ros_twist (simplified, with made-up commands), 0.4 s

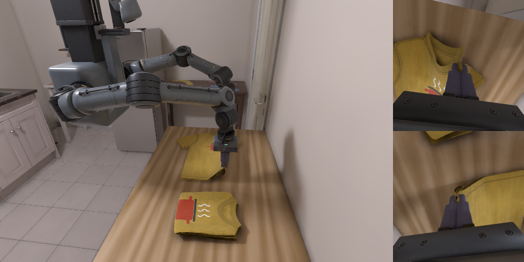R 611 -178 92, 1 0 -100, -100 0 -1, 5. L 612 209 93, 0 0 -100, 100 0 0, 4. Base. Camera 592 -886 624, -12 87 -47, 99 13 -2

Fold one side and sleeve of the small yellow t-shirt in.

right_twist: {linear: {x: 0.029, y: -0.001, z: 0.122}, angular: {x: 0.00, y: -0.08, z: 0.00}}
right_gripper: {position: 0.000}
left_twist: {linear: {x: 0.028, y: -0.001, z: 0.121}, angular: {x: 0.01, y: -0.09, z: 0.00}}
left_gripper: {position: 0.000}
cmd_vel: {linear: {x: 0.000, y: 0.000}, angular: {z: 0.000}}
